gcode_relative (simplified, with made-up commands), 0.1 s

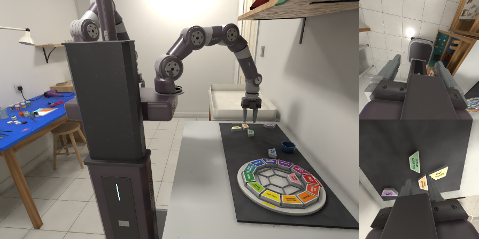R 251 -591 899, -1 1 -100, 0 100 1, 41. L 344 71 1022, 0 0 -100, 0 -100 0, 94. Base. Camera -816 -339 1342, 92 11 -38, 11 -99 -4

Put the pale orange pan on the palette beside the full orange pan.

T1 G91 G1 X13.0 Y1.7 Z-4.9
